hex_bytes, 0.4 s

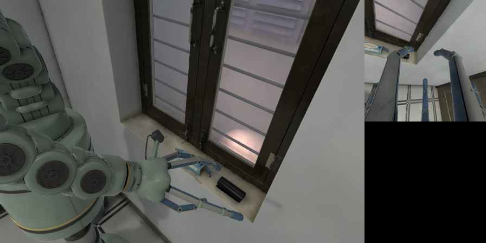R 78 455 347, 80 50 34, 23 28 -93, 148, tips 0 -62 201, 47 -15 199, 79 108 174, -27 37 199, -127 -41 174. Camera 793, 3 61 80, 100 -5 0

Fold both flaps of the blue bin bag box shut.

80080080080080080054A8008647F17998237CF8008008008C36EE7AE800800800
